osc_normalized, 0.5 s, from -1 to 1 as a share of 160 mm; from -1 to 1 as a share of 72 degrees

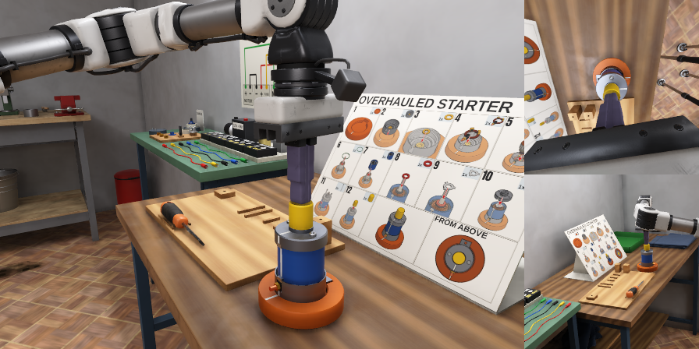R 609 -321 158, 0 -1 -100, -99 15 0, 0. Camera 241 -568 298, 74 63 -25, 64 -77 -2

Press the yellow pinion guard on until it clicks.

[-0.337, 0.005, 0.454, -0.001, -0.001, -0.003, 0.22]
